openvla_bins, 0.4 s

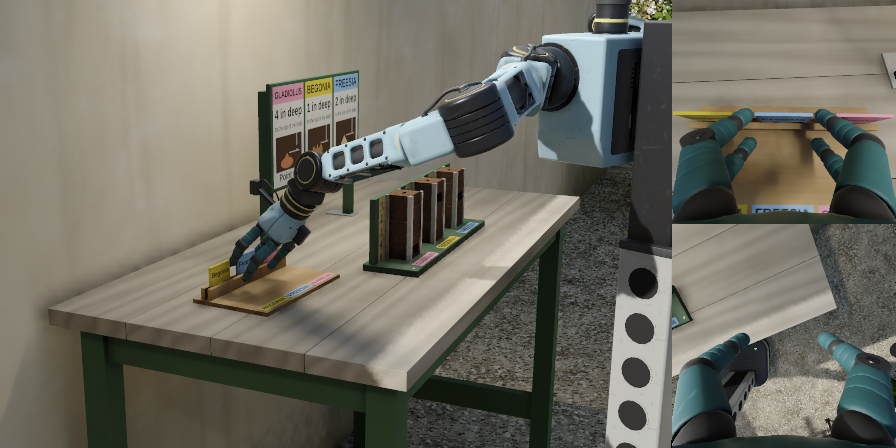R 575 -265 2202, -18 90 41, 73 -16 66, 70, tips 19 -43 131, 19 43 131, -19 92 115, -19 -92 115. L -146 67 1634, -55 69 47, 47 -21 86, 63, tips 18 40 131, 19 -40 131, -19 -40 131, -19 40 131. Base. Camera 498, 0 -97 -24

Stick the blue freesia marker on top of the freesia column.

128 128 128 128 128 128 160 128 128 128 128 128 128 128 128 128 128 128 128 128 128 128 128 128 128 91 129 124 128 128 133 128 128 128 128 128 128 128 128 128 128
